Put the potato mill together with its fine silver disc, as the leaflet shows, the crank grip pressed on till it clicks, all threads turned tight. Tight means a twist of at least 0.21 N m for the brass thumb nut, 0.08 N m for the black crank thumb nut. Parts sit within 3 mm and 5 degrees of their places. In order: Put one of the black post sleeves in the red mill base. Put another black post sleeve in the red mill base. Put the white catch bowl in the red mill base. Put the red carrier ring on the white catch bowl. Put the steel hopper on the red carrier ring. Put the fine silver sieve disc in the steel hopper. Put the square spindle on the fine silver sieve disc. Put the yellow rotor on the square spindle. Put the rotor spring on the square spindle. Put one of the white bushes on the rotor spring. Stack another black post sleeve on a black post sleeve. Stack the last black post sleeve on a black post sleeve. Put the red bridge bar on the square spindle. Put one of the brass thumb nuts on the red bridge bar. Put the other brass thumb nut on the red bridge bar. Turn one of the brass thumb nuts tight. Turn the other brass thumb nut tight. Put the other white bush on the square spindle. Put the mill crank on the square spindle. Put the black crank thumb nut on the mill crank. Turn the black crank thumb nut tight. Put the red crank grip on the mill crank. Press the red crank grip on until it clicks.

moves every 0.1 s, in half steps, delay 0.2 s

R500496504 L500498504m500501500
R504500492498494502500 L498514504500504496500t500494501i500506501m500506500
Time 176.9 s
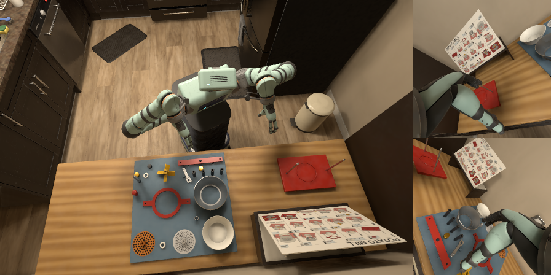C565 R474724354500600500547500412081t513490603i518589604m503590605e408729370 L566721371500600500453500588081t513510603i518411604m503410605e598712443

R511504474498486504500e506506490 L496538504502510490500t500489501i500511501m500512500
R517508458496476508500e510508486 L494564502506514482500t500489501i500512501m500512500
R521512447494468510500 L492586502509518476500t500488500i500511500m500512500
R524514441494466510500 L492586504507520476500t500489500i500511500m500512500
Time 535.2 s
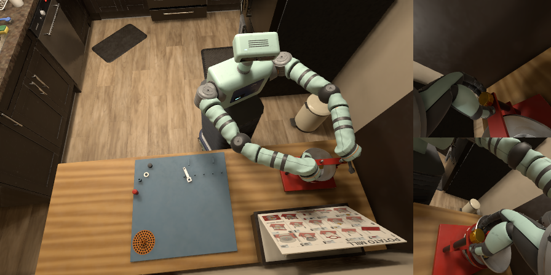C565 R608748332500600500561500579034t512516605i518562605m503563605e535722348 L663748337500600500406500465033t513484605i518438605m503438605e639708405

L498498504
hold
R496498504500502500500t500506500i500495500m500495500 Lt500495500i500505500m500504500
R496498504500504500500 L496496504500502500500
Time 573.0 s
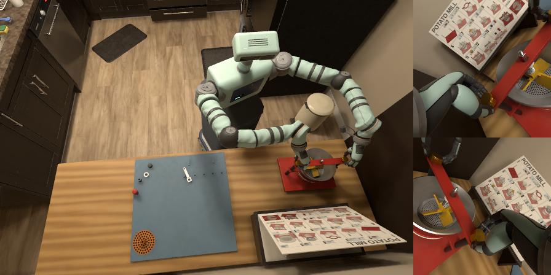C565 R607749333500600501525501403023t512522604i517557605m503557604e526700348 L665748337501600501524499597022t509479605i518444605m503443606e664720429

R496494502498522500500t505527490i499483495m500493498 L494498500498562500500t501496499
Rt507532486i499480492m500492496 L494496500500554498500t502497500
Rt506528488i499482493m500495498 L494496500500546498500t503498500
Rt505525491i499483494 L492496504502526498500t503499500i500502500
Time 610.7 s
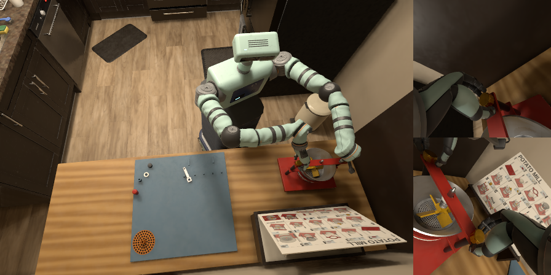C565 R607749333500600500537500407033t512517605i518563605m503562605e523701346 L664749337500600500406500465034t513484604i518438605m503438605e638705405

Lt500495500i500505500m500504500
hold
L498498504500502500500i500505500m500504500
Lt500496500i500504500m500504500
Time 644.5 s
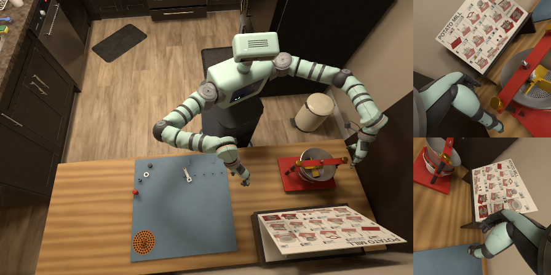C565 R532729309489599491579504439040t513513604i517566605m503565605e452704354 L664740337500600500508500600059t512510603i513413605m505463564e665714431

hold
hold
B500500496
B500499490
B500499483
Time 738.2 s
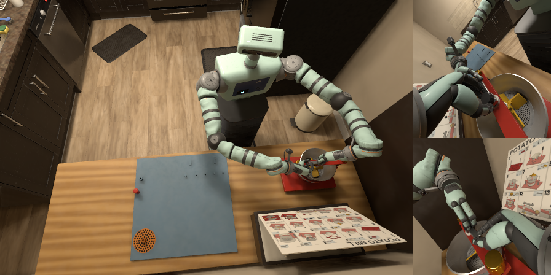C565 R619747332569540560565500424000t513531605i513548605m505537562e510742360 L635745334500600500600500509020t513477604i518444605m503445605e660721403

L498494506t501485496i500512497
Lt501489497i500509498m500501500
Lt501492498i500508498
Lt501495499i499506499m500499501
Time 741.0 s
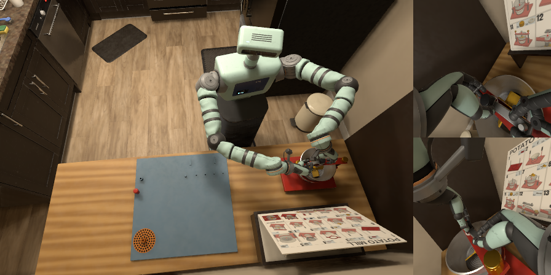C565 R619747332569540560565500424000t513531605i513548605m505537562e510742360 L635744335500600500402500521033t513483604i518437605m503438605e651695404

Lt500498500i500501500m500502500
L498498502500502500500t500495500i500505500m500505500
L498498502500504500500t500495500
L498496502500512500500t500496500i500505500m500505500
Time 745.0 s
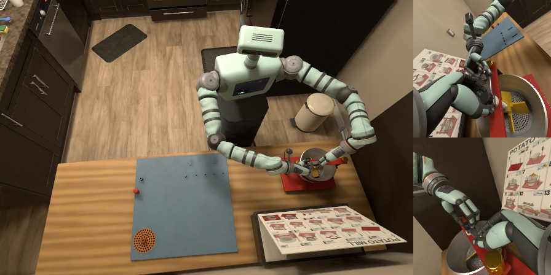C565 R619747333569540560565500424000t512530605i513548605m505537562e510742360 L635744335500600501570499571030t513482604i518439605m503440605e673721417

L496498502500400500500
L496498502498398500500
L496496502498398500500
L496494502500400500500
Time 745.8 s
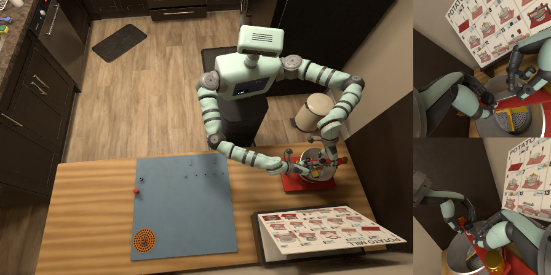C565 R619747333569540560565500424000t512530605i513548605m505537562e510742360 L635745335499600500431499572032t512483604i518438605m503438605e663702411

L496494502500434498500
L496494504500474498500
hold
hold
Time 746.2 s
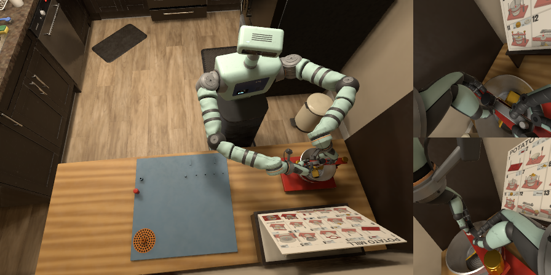C565 R619747332569540560565500424000t512530605i513548605m505537562e510742360 L635744335500600499403500523032t512483604i518438605m503438605e652695404

L500496502500500500500
hold
Lt500495500i499504500m500504500
L498498502500502500500
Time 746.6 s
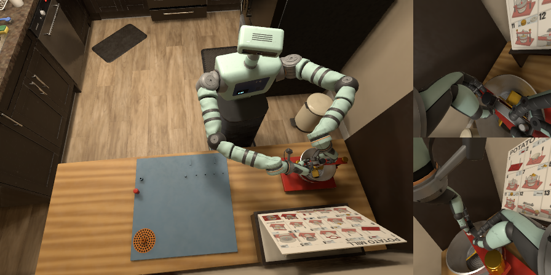C565 R619747333569540560565500424000t512530605i513548605m505537562e510742360 L635744335500600500402500522032t512483604i518438605m503438605e651695404

L498498504500508500500t500495500i500504500m500504500
L498496504500518500500t500498500i500501500m500500501
L500496502500536500500t501484496i500510498m500504499
L500498502500566500500t504468486i499521492m500510496
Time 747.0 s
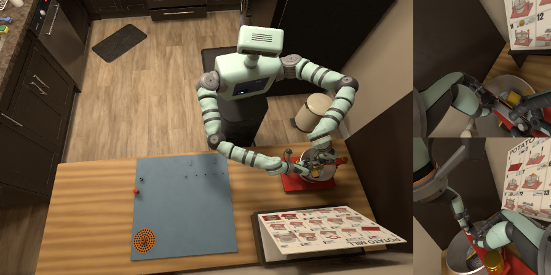C565 R619747332569540560565500424000t512530605i513548605m505537562e510742360 L635744335500600500404500529024t513479605i518442605m503442605e653696405

L500498504500590502500t505464481i499525490m501513495
L500496504500598502500t504467482i499525489
L500496502500600500500t503468484i499526489m501512496
L500496502498600500500t502473487i499522492m500511496
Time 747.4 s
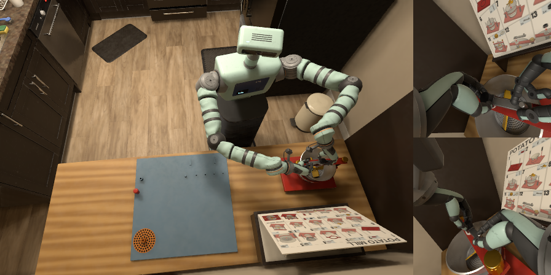C565 R619747332569540560565500424000t512530605i513548605m505537562e509742360 L635745335500600500431499572017t514473603i518443605m503444604e666705413

Rt501500499 L498496502498600502500t501478491i498518494m500508497
L498496500500600502500t501485494i498512496m500505498
Rt501501499 L498496500500584502500t499490497i499510497m501503499
L498496500498546502500t497494498i500507498m501502499
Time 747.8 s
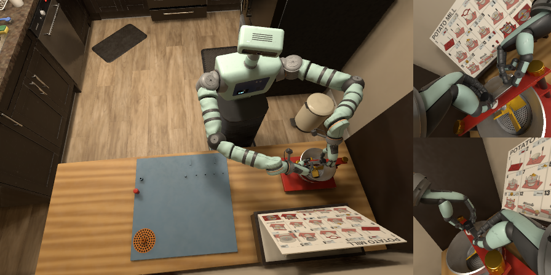C565 R619747333569540560565500424001t513529605i513548605m505537562e510742360 L635744335500600501509499600017t515474604i517443605m503445604e674715420

Lt496497499i500506499m500499500
Rt500503500
Lt497493498i500509498m500500501
Rt500503500 L498496502500508500500t500481494i500516495m500505499
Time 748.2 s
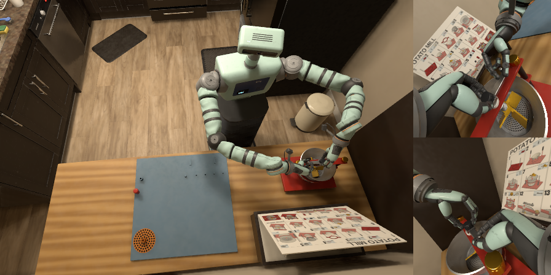C565 R619747333569540560565500424001t513529604i513548605m505537562e509742360 L635744335499600500528500596019t514475604i517443605m504445604e675717421

L498496502500524500500t503468485i500525490m501511496
Rt500503499 L498496502500536500500t504463479i500529486m501513494
L498496502500542500500t503466481i501527487m500511495
L496496504500544500500t501469485i503526489m500510496
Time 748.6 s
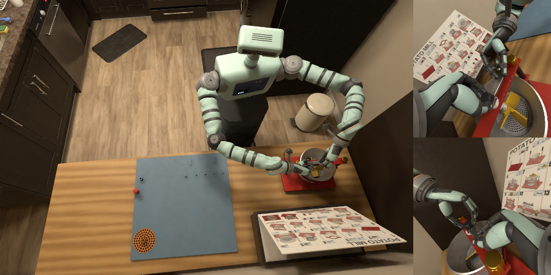C565 R619747333569540560565500424000t513530605i513548605m505537562e510742360 L635744335500600500540500592016t514474604i514443605m503446604e675719420

L494496504500544500500t498477490i502520493m500507497
Ri500501501 L494496502500536500500t497478491i501519494m501505498
L496496502500518500500t496481493i500516495m501503499
L494496504t494486495i500513496m501501499
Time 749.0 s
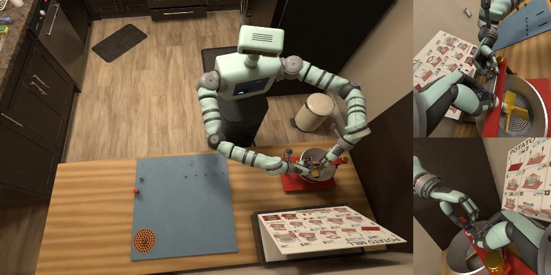C565 R619747333569540560565500424000t513530605i513548605m505537562e509742360 L635745335499600500566500575015t516474604i517443605m503448604e673722417

Rt499504499 L494496504500502498500t493491497i500510497m501500500
Rt499505499 Lt493492498i501509498
L494496504500510500500t493489497i500513497
L496496504500524500500t495483494i500516495m500503499
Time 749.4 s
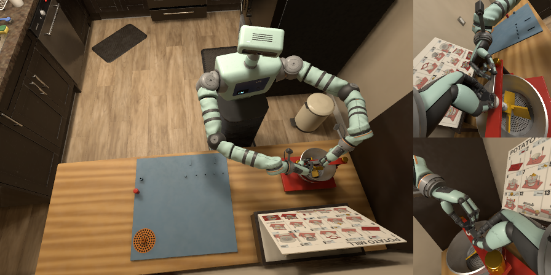C565 R619747333569540560565500424001t513529605i514548606m505537562e509742360 L635744334500600500570500572017t515474604i517443605m503447604e673722416

L498496502500520500500i499515495
Lt495486495i499512496
Ri500500499 Lt494488496i499510497m501503499
L498496502500500500500t494489496
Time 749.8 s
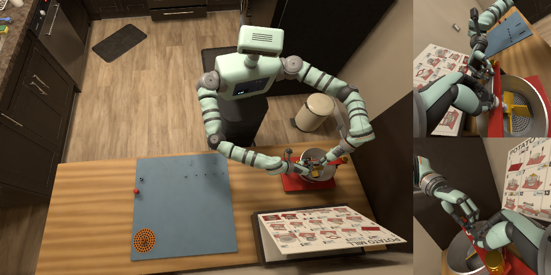C565 R619747333569540560565500424000t513530605i514549606m505537562e509742360 L635744334499600500577501563017t514474604i518443606m503446605e671723415

Rt500505498 Li500512497
hold
hold
hold
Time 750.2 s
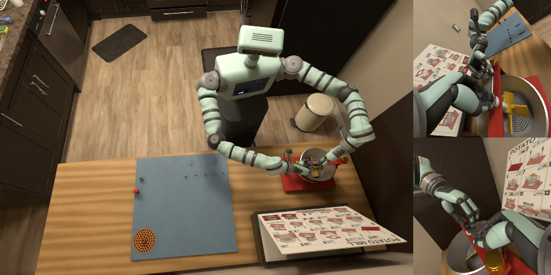C565 R619747333569540560565500424000t513531604i514548605m505537562e509742360 L635744334499600500577501564017t514475604i518443606m503446605e671723415

L496496504500506500500
L496496504500512500500
L496496504500516498500
Rt499503500 L496496504500518498500
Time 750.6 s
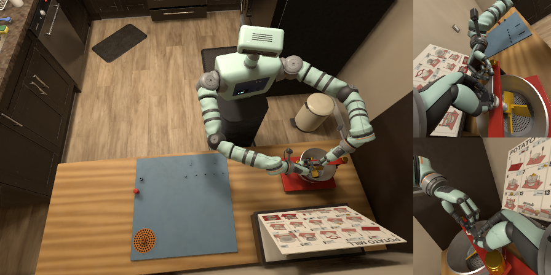C565 R619747333569540560565500424000t513531604i514548605m505537562e509742360 L635744334499600500579501562017t514475604i519444606m503446605e671723414

R496496502 L498496502500532500500
L498496500500548500500i499508497m501505498
Rt499502499 L498496500500554500500
Rt499502499 L498496500500552500500
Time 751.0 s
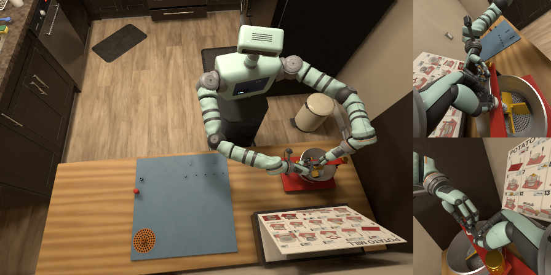C565 R619747333569540560565500424000t513531605i514548605m505537562e509742360 L635744335500600500592500540017t514475604i518446605m503445605e667723410

L496496500500532498500t493485495i499510497m501506498
L496498500500512498500t493481493i499512496m501507497
Lt492479492i499512496m501508497
Rt500501500 Lt492480492m500508496
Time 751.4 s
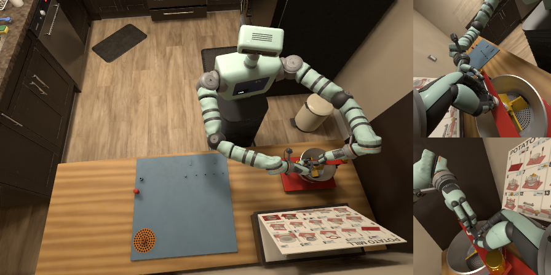C565 R619747333569540560565500424000t513531604i514548605m505537562e509742360 L635744335500600500599500517016t516475604i518447605m504445605e662722405

Lt491482493i499509497
Lt491484494i499508497m500508497
R498498498t500500499 Li499507497
R496498496t500499500 Lt491485494
Lt492486495i500506498m501507497
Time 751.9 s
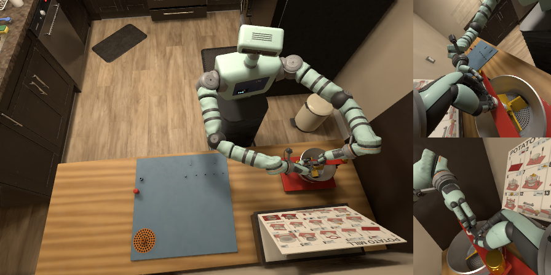C565 R619747333569540560565500424000t512532604i514548605m505537562e510742360 L635744335500600500599500516015t516474604i518448604m503444605e662722405

Li500507498
Lt491484494i500508498m501508497
hold
Lt494491497i500504498m500505498
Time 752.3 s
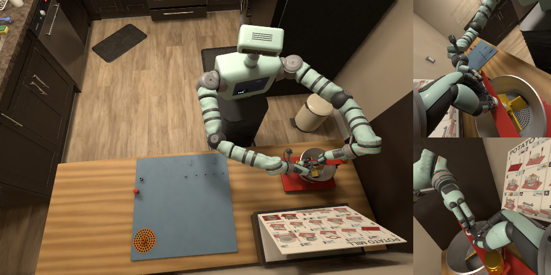C565 R619747332569540560565500424000t513530605i514548605m505537562e510742360 L635744335500600500599500516015t516474604i518448604m504444605e662722405

L498496498500496500500t500499500i500500499m500501500
Rt500502500 L498496498500490500500t500501500i500499500m500499500
L498496498500482500500t499501500i500498500m500498500
Rt500501500 L498496500500460500500t498502500i499498500m500498500
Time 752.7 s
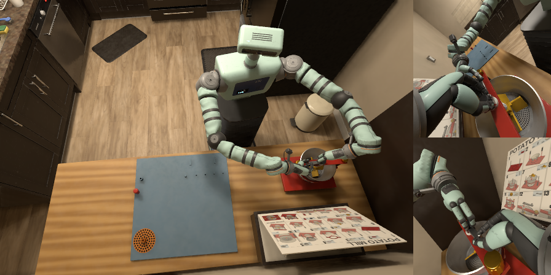C565 R619747332569540560565500424000t513531605i514548605m505537562e510742360 L635744335500600501598500521018t518476604i519446604m504443605e663722405

Rt500499500 L500498502500428498500t498502500i499497500m500497500
Rt500499500 L500498502500404498500t496507500i499493501m500495500
L500498504498396500500t496508500i500492501m500497500
L498496504498396502500t497505500i500495501m500498500
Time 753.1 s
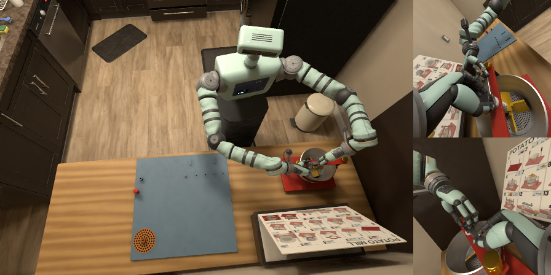C565 R619747332569540560565500424000t513531605i514548605m505537562e509742360 L635745334501600501577498564025t516479605i518443605m504440605e671722414

L496496504498396502500
L496496502498396500500t499500500
L496496502500398500500i500501500
L498496502500416500500
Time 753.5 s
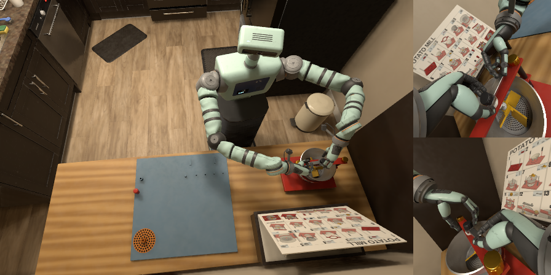C565 R619747332569540560565500424000t513530605i514548605m505537562e509742360 L635745335500600500508500600033t513484605i518437606m504438605e675715421

L498494502498456500500
hold
hold
Lt500497500i500503500m500502500
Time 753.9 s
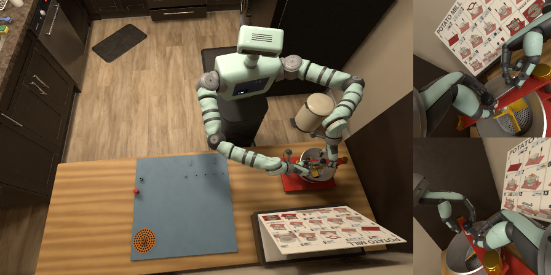C565 R619747332569540560565500424000t513530605i514548605m505537562e510742360 L635744335500600500470500595033t513484605i518438606m504438605e672710418

L498498502500502500500t500495500i500506500m500505500
Lt500495500i500506500
L498496502500504500500t500495500i500506500m500505500
L498496502500506500500t500496500m500504500
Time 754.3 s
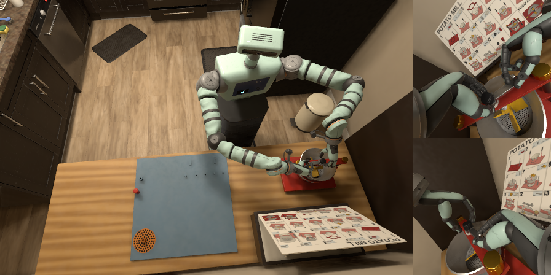C565 R619747332569540560565500424000t513530605i514548605m505537562e510742360 L635744335500600500471500596025t513480605i518443606m504442605e672710418

L498496502500512500500t501487497i499510497m500504499
L498496502500528500500t503471487i499521491m500508496
L498496502500544500500t505462479i499527486m500511494
L498496502500550500500t503468484i499525488m500508496
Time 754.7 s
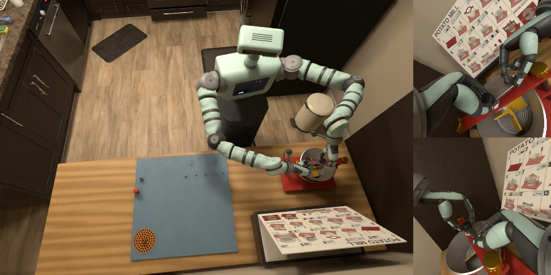C565 R619747332569540560565500424000t513530605i514548605m505537562e510742360 L635744335500600500482500598017t514476604i518445606m504447604e673712419

L498496502500552500500t501471486i499527488m500508497
Rt500502499 L496496502500554500500t499473488i500525490
Rt500504499 L494496502500554500500t497477491i500523492m501505499
L494496502500554500500t494482493i503519494m501502500
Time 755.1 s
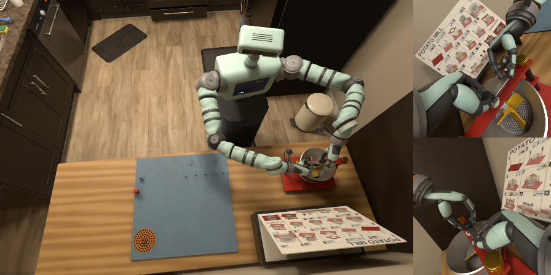C565 R619747332569540560565500424003t513527605i514548605m505537562e509742360 L636745335500600500521500598015t519473604i514443605m503449603e675716421

Rt499505499 L492496502500550500500t490487495i505517495m501500500
L490496504500532500500t487492497i502515496m501498501
Rt499507498 Lt487495498i500512497m501496501
Rt499507498 Lt491496499i500510498m501494502
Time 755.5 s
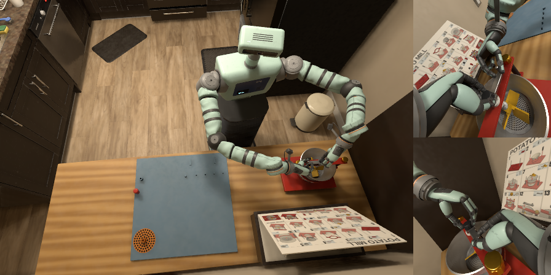C565 R619747332569541560565500424003t513528605i514548605m505537562e509742360 L636745334500600500551500586014t519474604i518442606m503451603e675720419

Rt500506498 Lt497497499i500508498
Lt499492498i500511497m501500500
Lt501486496i499513496m500504499
Lt501483495i499515495m500505498
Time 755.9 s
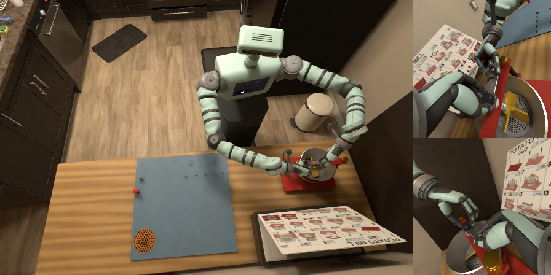C565 R619747332569540560565500424000t512533604i514548605m505537562e509742360 L635744335500600500552500585019t511477604i518444606m504446605e674720419

Rt500502500 Lt502481494i499517494m500505498
Rt500499500i499502500 Lt501483495i500515495m500503499
Rt500491500i499508500 Lt500493498i500507498m500501499
Rt500485500i499511500 Lt500501500i500499500m500499500
Rt501485500
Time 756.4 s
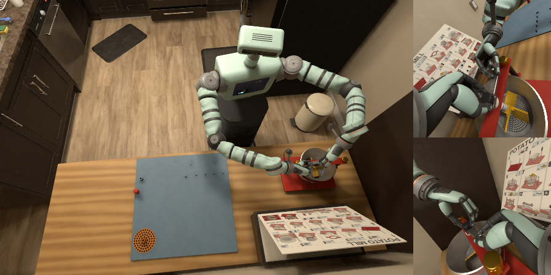C565 R619747332569540560565500424000t512532604i513549605m505537562e509742360 L635744335499600500552500585017t511476604i518445606m504447604e674720419

Rt501491500i500506500 Lt500502500i500498500m500498500
Rt500497500 Lt500502500i500498500m500497500
Rt500501500 L498496502t500504500i500496500m500496500
Lt501508500i500492499m500491500
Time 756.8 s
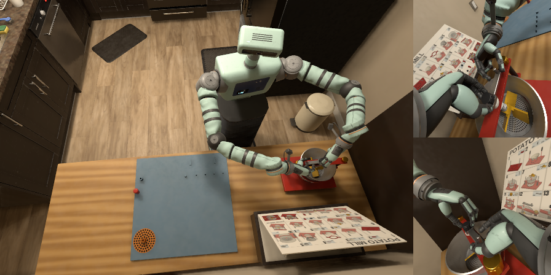C565 R619747332569540560565500424019t513517604i513560605m505537562e510742360 L635744335499600500552500585022t511478604i518442606m504445604e674720419

Lm500491500
Li500496500m500494501
Li500499500m500497501
Lt501501500
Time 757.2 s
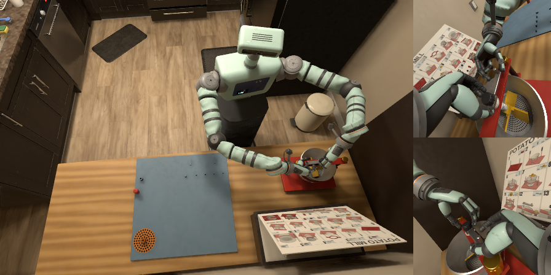C565 R619747332569540560565500424018t513518604i513560605m505537562e510742360 L635744335500600500552500585036t512485604i518435605m504437604e674720419

hold
R488492494 L498488502
R476484483 L498476502
R467480479 L498460502
R463478477 L496448502
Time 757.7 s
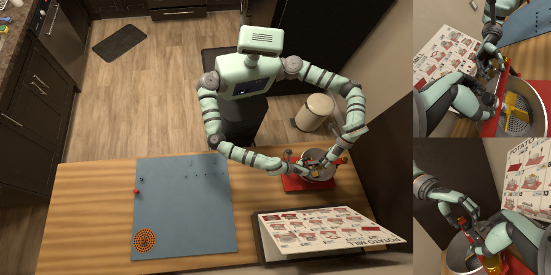C565 R617746330569541560565500424018t513518604i513560605m505537562e509741359 L635742335500600500552500585038t513486604i518435605m504435605e674719419

R448478481494500508500 L496448504
R428478488488500516500 L496454504
R412478496481500522500 L498470502
R402480499479500527500 L496486502
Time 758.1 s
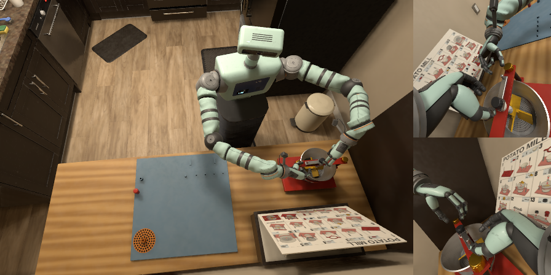C565 R608742326568545558565500424018t513518604i513560605m505537562e500737358 L635733335499600500552500585038t513486604i518435605m504435605e673714418

R400482501477500529500
R402480501477498529500
R404482502477498529500e436450512 L500498502
R402482501477498529500
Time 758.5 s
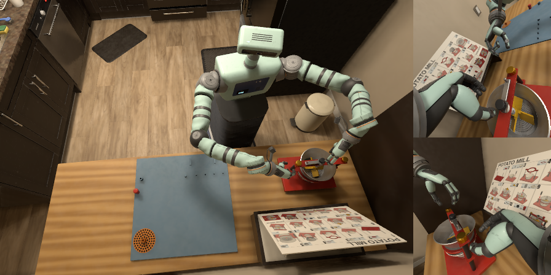C565 R587739325557566549565501424018t513518604i513560605m505537562e483728359 L635731335500600500552500585038t513486604i518435605m504435605e672713418

R402482503479500529500
R404480504479500529500
R402482501477498529500
R402484501477498529500
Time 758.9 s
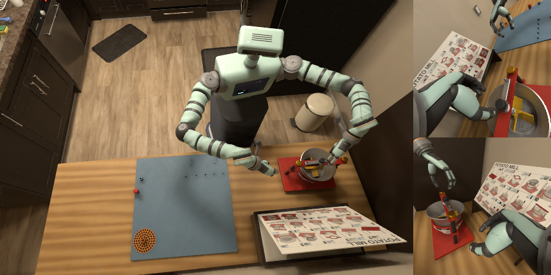C565 R562736324538586534564502423018t513518604i513560605m505537562e469718364 L635731335500600500552500585038t513486604i518435605m504435605e672713418

R404484502477500529500
R406484502477500529500
R404484504479500529500
R404484504479500529500
